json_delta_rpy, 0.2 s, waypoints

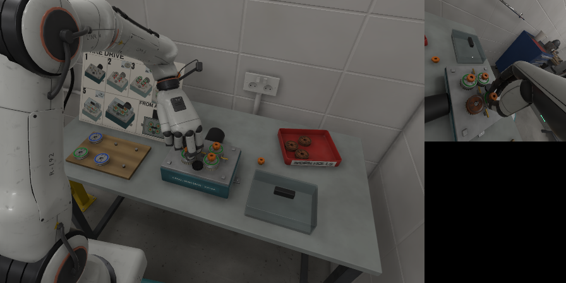R 491 -143 123, 1 -1 -100, -80 -59 0, 17, tips 22 45 176, 33 84 178, 9 84 177, -14 61 80, -31 59 72. Base. Camera -69 -294 699, 72 10 -68, 18 -98 4

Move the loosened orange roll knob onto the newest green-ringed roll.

{"arm": {"position": {"x": 0.3, "y": -0.1, "z": -0.3}, "rotation": {"roll": 0.4, "pitch": 0.4, "yaw": -27.4}, "grip": 0.02, "thumb": {"thumb_x": 0.5, "thumb_y": 11.8, "thumb_z": -3.7}, "index": {"index_x": -1.0, "index_y": -6.1, "index_z": -2.0}, "middle": {"middle_x": -0.2, "middle_y": -5.9, "middle_z": -2.5}, "ring": {"ring_x": -0.2, "ring_y": 0.4, "ring_z": -0.4}, "little": {"little_x": 0.6, "little_y": 0.0, "little_z": 0.0}}, "base": {"forward": 0.0, "left": 0.2, "turn_left": 0.0}}
